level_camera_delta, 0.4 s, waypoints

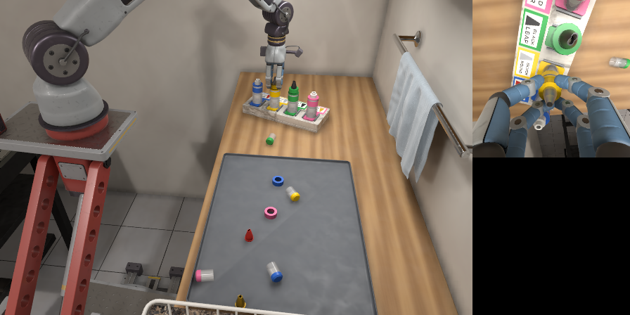R 129 608 1240, 0 100 0, -21 0 -98, 13, tips 19 -17 146, 18 12 145, -18 7 147, -18 -1 143. Base. Camera 739, -1 60 80, 100 1 0

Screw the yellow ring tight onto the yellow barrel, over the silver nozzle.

R499501500500475501493t500502499i500501500m500501497r500492501 B499500500
